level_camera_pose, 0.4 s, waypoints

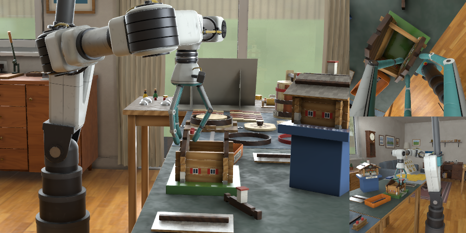R 35 299 1471, 1 100 -2, -100 1 8, 61, tips 0 -20 199, 39 23 200, -39 23 199. Base. Camera 425, 0 16 99, 100 -1 0
R509575618501600498400501508061t500500500i500500500m500500500 B500500500

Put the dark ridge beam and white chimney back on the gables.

R509568617501600498400501508060
